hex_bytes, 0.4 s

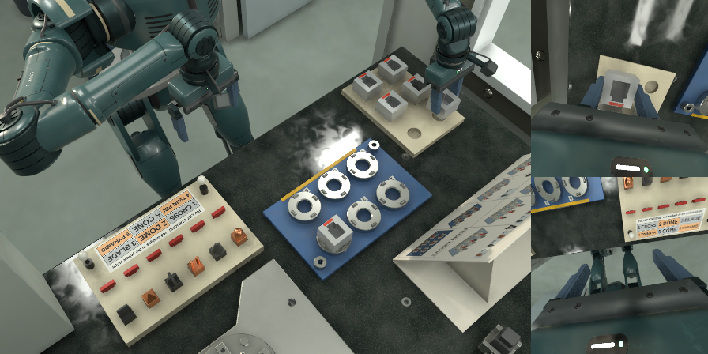R -127 828 656, 0 100 0, -74 0 -67, 110. L 391 1010 835, 11 98 -14, -79 0 -61, 51. Base. Camera 1085, -2 85 53, 100 2 0

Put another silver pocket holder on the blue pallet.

80080080080080080000092DB3F6B2800800800A10800800800
